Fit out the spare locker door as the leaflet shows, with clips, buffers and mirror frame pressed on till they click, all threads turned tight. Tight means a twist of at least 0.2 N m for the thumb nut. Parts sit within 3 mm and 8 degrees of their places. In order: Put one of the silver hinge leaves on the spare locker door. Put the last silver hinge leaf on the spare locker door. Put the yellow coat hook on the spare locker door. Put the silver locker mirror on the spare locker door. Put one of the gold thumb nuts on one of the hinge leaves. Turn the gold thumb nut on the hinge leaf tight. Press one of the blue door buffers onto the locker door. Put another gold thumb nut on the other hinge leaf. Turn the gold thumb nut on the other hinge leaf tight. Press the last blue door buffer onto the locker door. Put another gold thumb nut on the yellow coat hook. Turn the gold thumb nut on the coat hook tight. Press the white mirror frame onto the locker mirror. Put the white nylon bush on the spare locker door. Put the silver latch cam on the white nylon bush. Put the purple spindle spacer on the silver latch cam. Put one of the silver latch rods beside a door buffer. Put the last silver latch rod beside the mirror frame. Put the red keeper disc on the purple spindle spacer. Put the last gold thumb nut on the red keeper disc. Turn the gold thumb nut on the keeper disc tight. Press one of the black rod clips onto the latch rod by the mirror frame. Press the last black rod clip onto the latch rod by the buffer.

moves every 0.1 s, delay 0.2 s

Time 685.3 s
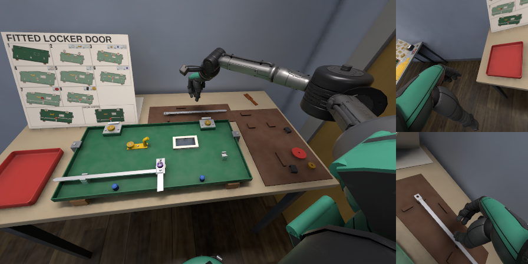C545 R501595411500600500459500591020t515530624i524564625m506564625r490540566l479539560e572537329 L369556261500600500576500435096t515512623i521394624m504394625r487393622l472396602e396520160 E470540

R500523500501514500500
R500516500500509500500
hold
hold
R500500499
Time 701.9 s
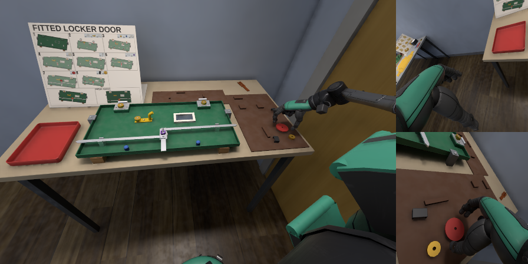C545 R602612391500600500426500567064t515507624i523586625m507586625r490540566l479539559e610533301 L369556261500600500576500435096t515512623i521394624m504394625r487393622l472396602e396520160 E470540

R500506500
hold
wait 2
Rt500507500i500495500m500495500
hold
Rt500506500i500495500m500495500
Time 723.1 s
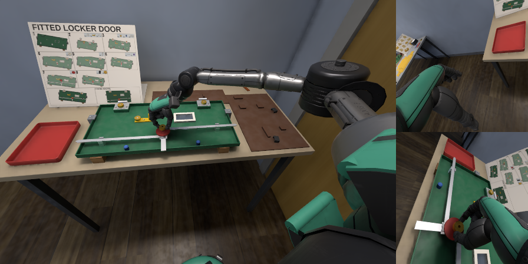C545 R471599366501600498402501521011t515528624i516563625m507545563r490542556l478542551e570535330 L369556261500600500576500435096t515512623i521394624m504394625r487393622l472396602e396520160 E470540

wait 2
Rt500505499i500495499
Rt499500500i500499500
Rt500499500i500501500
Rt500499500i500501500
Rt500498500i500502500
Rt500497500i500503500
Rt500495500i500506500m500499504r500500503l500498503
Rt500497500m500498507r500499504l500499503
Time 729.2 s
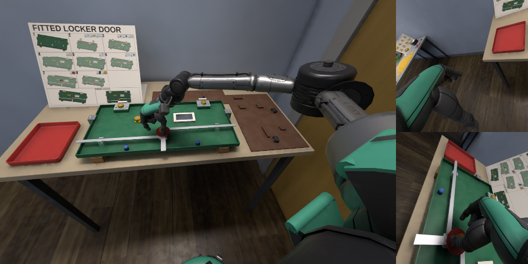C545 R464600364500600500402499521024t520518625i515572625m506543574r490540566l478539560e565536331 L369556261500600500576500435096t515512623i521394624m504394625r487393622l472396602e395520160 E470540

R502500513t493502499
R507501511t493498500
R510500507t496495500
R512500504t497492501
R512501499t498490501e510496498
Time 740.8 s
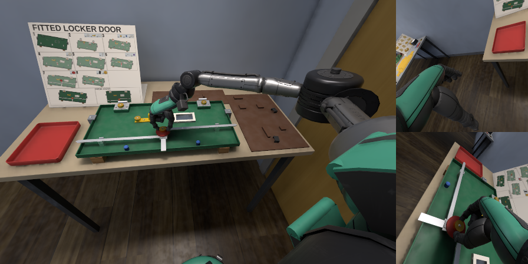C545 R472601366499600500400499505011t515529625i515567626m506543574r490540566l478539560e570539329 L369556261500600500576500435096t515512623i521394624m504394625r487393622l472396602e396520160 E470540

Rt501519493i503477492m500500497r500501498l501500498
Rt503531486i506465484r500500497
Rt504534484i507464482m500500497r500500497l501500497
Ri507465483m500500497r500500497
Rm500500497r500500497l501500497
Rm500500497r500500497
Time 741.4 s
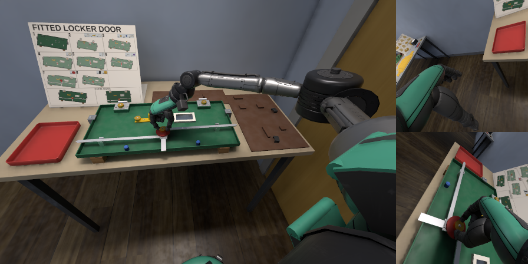C545 R472601366499600500400499505007t515532624i515564625m506543571r490540563l479539557e570539329 L369556261500600500576500435096t515512623i521394624m504394625r487393622l472396602e396520160 E470540

Rm500500497r500500497l500500498
Rm500500497r500501497l500500498
R500499500500502500500
R500499499500512500500m500500497r500501498l500501498e505493499
R500499499500523500500
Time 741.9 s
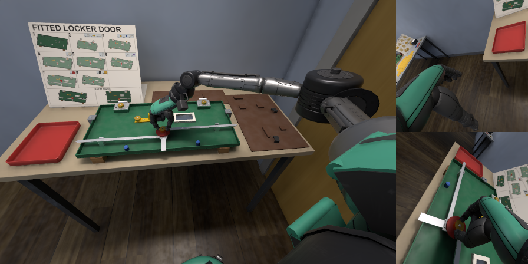C545 R472601366499600500400499505007t515532624i515564625m506544566r490540558l479539553e570539329 L369556261500600500576500435096t515512623i521394624m504394625r487393622l472396602e396520160 E470540

R500499500501528500500
R500499500501529500500m500501499r500501499l500501499
R500499500500529500500
R500499501500529500500
R501499501500529499500t510533484r499502499l500501500e492497503
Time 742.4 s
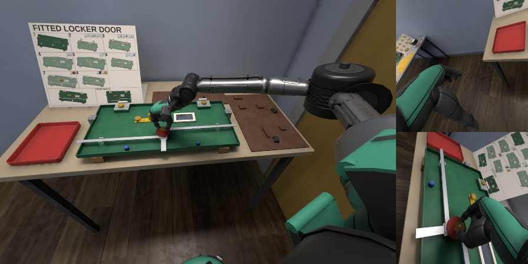C545 R472601365499600501412499547007t511532624i516564625m506544563r490542556l478541551e573536329 L369556261500600500576500435096t515512623i521394624m504394625r487393622l472396602e396520160 E470540

R501499500500530499500
R501499500501530500500
R500499500501529500500
R500499500500529500500t511534484m500501500
R500499500500529499500
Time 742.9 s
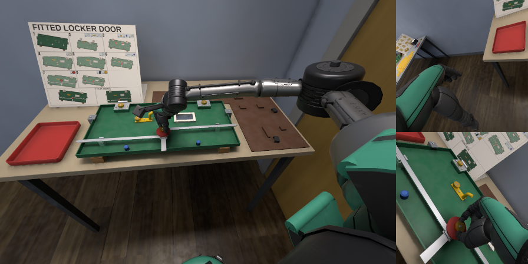C545 R472601365500600501448499586007t511532623i516563625m506544563r490543556l478542551e569536330 L369556261500600500576500435096t515512623i521394624m504394625r487393622l472396602e396520160 E470540

R501499500500529499500e477502504
R501499499500528499500t513535484i506467484
R501499499500521500500
R501499499500514500500
R501499499500511499500
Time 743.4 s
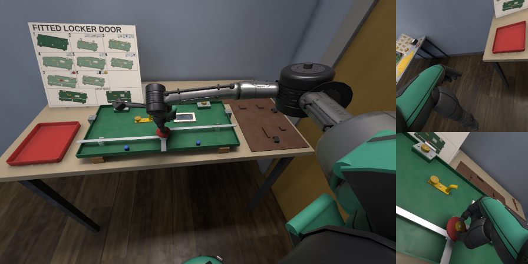C545 R471601365500600501497499600008t510532624i516563625m506545563r490543556l478542551e558538332 L369557261500600500576500435096t515512623i521394624m504394625r487393622l472396602e396520160 E470540

R501499499500510499500t515535484e489498501
R500499499500510500500
R501499499500510500500
R501499499500510500500
R500499499499510499500
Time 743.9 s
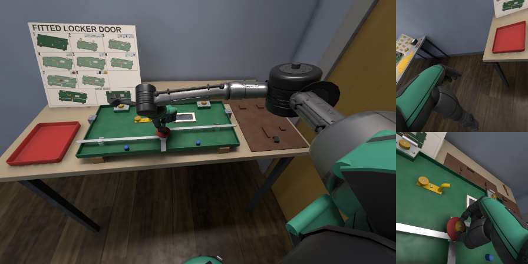C545 R471601365500600501517499599008t510532624i516563625m506545563r490543556l478542551e552538333 L369557261500600500576500435096t515512623i521394624m504394625r487393622l472396602e396520160 E470540

R500499499499510499500t516535483
R501499499501497501500
R501499499501493501500
hold
hold
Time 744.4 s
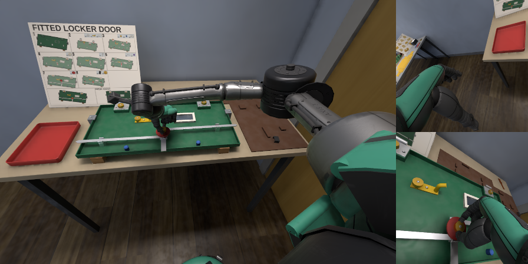C545 R471601365500600501523499597008t512531624i516563625m506545563r490543556l478542551e550539332 L369557261500600500576500435096t515512623i521394624m504394625r487393622l472396602e396520160 E470540

Rt516535483i506468485
R500499500500502500500
R500499500500505500500
R500499499500506500500
R500499499500504500500
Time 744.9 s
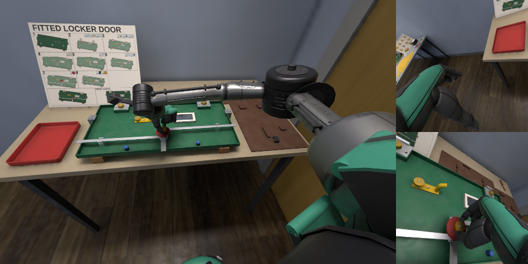C545 R471601365500600501523499597008t512531624i515563625m506545563r490543556l478542551e550539333 L369556261500600500576500435096t515512623i521394624m504394625r487393622l472396602e396520160 E470540

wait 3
Rt514531486i505472488
Rt506514496i501488496
Rt500499500i499500500
R500499500i500501500
Rt501498500i500501500
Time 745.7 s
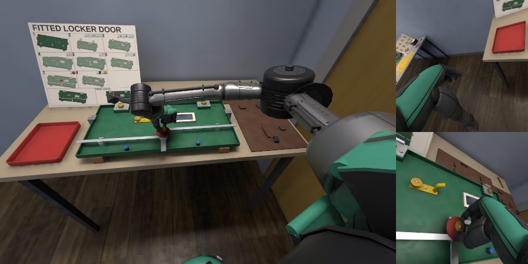C545 R471601365500600501527499596009t512531624i515564625m506545563r490543556l478542551e549540332 L369556261500600500576500435096t515512623i521394624m504394625r487393622l472396602e396520160 E470540

Rt501498500i500501500
Rt501496500i500503500
Rt502491500i500509500m500501503r500499502l500500503
Rt502493500m500498507r500498506l501498505
Ri500503500m500498507r500499504l501497504
Rm500499507r500498506l501498504
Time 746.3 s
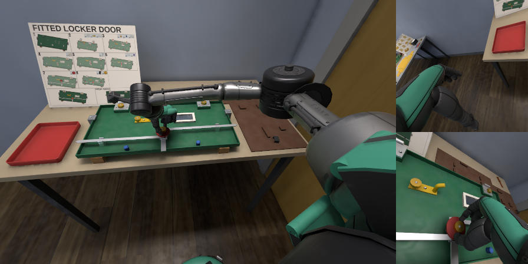C545 R471601365500600501528499596019t513524624i515570626m506546564r490543556l478542552e549540333 L369556261500600500576500435096t515512623i521394624m504394625r487393622l472396602e396520160 E470540

R500499500l501499504
R500498500r500499504l500500503
R500493500m500500502l500500502
R500488500
R500482500r500500501
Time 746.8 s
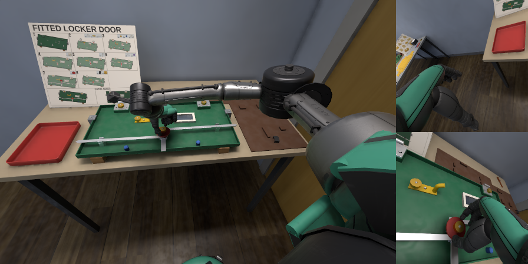C545 R471601365500600501528499596024t514520624i515574626m506544573r490540565l479539559e549540333 L369556261500600500576500435096t515512623i521394624m504394625r487393622l472396602e396520160 E470540

R500477500
R500482500
R500492500
hold
hold
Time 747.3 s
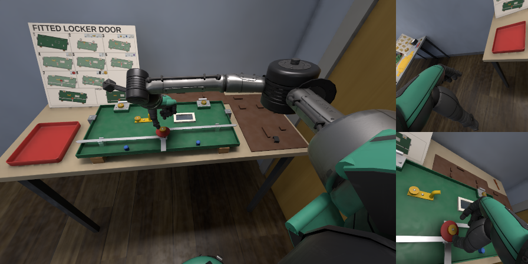C545 R471592365500600501528499596024t514520624i515574626m506544574r490540566l478539560e549536333 L369556261500600500576500435096t515512623i521394624m504394625r487393622l472396602e396520160 E470540

R514500500i500501500e513496500
R529500501500499500500e529494499
R542499503
R550499503499498500500
R555499503499498500500
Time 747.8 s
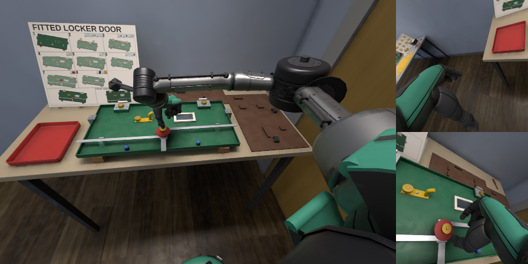C545 R477591366500600502527499596024t514520624i515574626m506544574r490540566l478539560e556535333 L369556261500600500576500435096t515512623i521394624m504394625r487393622l472396602e396520160 E470540

R555499503500498500500
R555499503500498500500
R555499504500498500500e550494472
R555499504499498500500
R555499503499498500500
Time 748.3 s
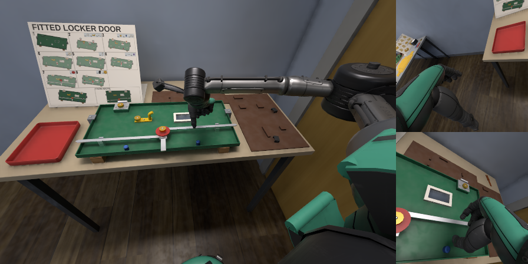C545 R506591367500600501524499597024t514520624i515575626m506544575r490540566l478539560e584534324 L369556261500600500576500435096t515512623i521394624m504394625r487393622l472396602e396520160 E470540

R555500503500498499500
R555499503500498499500
R555499503500498500500
R555499503500498500500
R555499504500498500500e523498459
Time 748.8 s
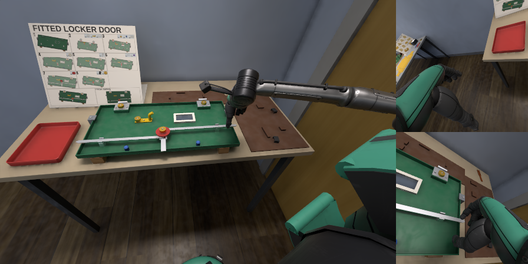C545 R536591370500600501520499598024t514520624i515575626m506544575r490540566l478539560e606532305 L369557261500600500576500435096t515512623i521394624m504394625r487393622l472396602e396520160 E470540

R555499504500498500500e518500461
R555499504500498500500
R555500503500498500500
R555503503500498500500
R552507504500498500500
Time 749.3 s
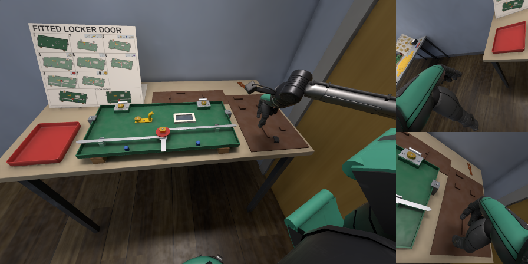C545 R566591372500600501516499599024t514520624i515575626m506544575r490540566l478539560e618531283 L369557261500600500576500435096t515512623i521394624m504394625r487393622l472396602e396520160 E470540

R540521503500498500500
R525534501e500503498
R512535500500499500500
R503527500
R500514500
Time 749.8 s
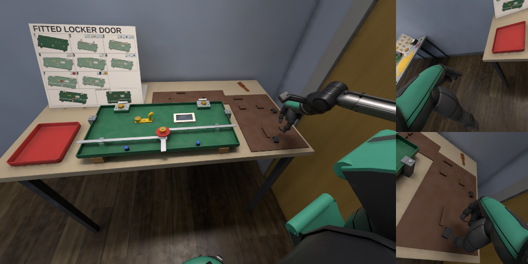C545 R589599373500600501512499599024t514520624i515575626m506544575r490540566l478539560e621529273 L369557261500600500576500435096t515512623i521394624m504394625r487393622l472396602e396520160 E470540

hold
R500500500
hold
hold
hold
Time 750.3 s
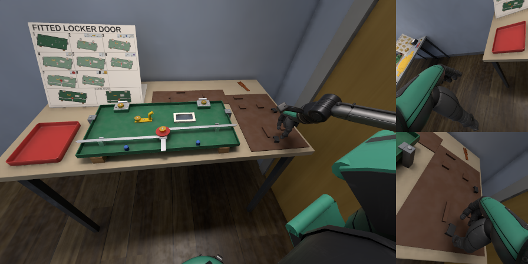C545 R590607373500600501512499599024t514520624i515575626m506544575r490540566l478539560e620529275 L369556261500600500576500435096t515512623i521394624m504394625r487393622l472396602e396520160 E470540

R499506500500499500500
R499512499
R500516499
R500517500
R500515500500499500500
R500510500
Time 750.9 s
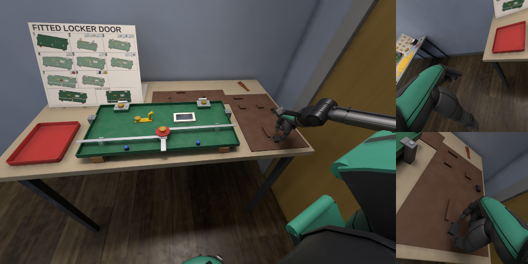C545 R590611373500600501511499599024t514520624i515575626m506544575r490540566l478539560e620530277 L369556261500600500576500435096t515512623i521394624m504394625r487393622l472396602e396520160 E470540

R500505499
hold
R500500500
hold
Rt501502501i500496500
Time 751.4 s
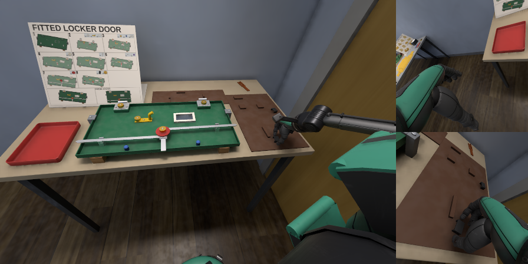C545 R590616373500600501510499600024t514520624i515575626m506544575r490540566l478539560e620530279 L369556261500600500576500435096t515512623i521394624m504394625r487393622l472396602e396520160 E470540

Rt501504501i500494500
Rt500505500
Rt500506500i500494500
Rt500506500i500494500
Rt500505500i500494500
Rt500505498i500494498m500500499
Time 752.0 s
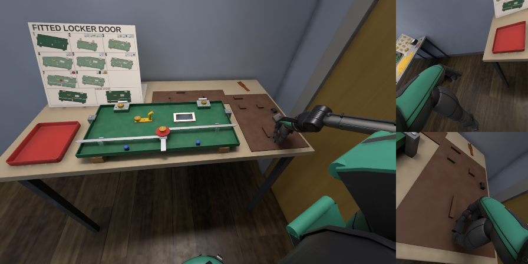C545 R590616373500600501510499600015t515526625i516568626m506544575r490540566l478539560e620530279 L369556261500600500576500435096t515512623i521394624m504394625r487393622l472396602e396520160 E470540

Rt501513496i502486496m500500497r500500498l501501498
Rt502522493i503479492r500500497
Rt502523492i503478492m500500497l501500497
Rt502524493i503477492m500500497r500500497l501500497
Ri504478492m500500497r500500497
Rm500500497r500500497l500500498
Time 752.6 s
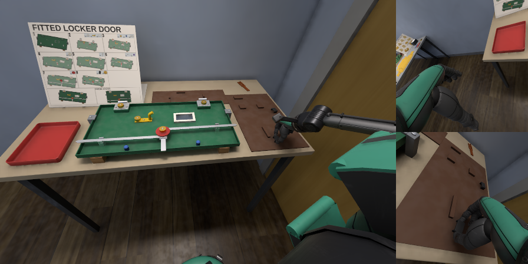C545 R590616373500600501510499600012t515527624i515565625m506544571r490540563l479540557e620530279 L369556261500600500576500435096t515512623i521394624m504394625r487393622l472396602e396520160 E470540

Rt502523492m500500497r500501497l500500498
hold
R500498500m500500497r500501497l500501498
R500491500
R500483500m500500497r500501498l500501498
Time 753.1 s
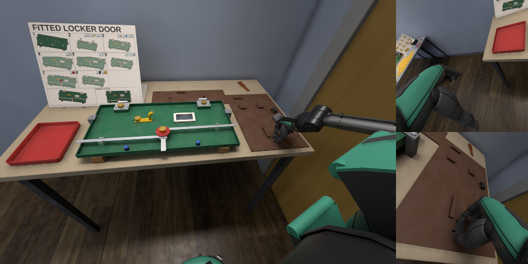C545 R590616373500600501510499600012t515528624i516565625m506544567r490541559l479540554e620530279 L369556261500600500576500435096t515512623i521394624m504394625r487393622l472396602e396520160 E470540

R500471500500499500500e503499488
R499462500500498500500e503499486
R494456500500497500500m500501499r500501499l500501499e502498489
R486457501499496500500
R472468503500496500500
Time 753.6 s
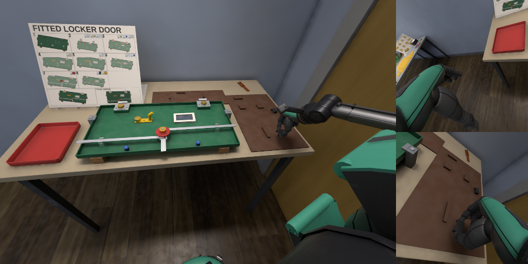C545 R590604373500600501508499600012t515528624i516565625m507544563r490542557l478541551e621530274 L369557261500600500576500435096t515512623i521394624m504394625r487393622l472396602e396520160 E470540

R459483504500496500500
R452493505499496500500
R450498505499496500500
R450500504500496500500
R450500504500496501500
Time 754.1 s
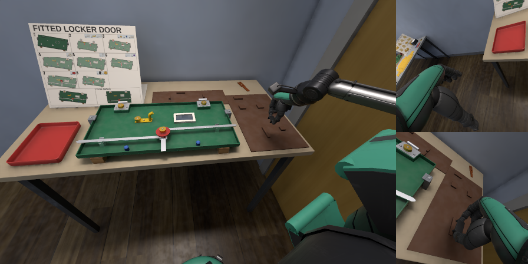C545 R573590375500600501501499600012t515528624i516565625m507545562r490542556l478542551e619529279 L369557261500600500576500435096t515512623i521394624m504394625r487393622l472396602e396520160 E470540

R450500504500496501500
R450500504500496500500
R450500504500496500500
R452502504500497500500
R457509503501497500500
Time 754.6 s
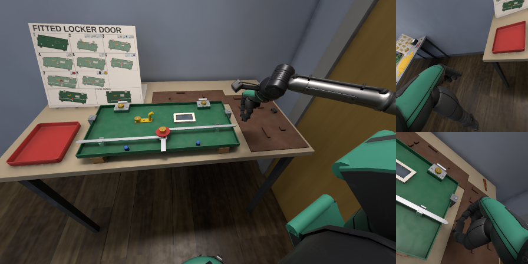C545 R546590377500600500494500600012t515528624i516565625m507545562r490542556l478542551e612531296 L369557261500600500576500435096t515512623i521394624m504394625r487393622l472396602e396520160 E470540

R464517503501496500500
R479521501
R493520500
R499511500500499501500
hold
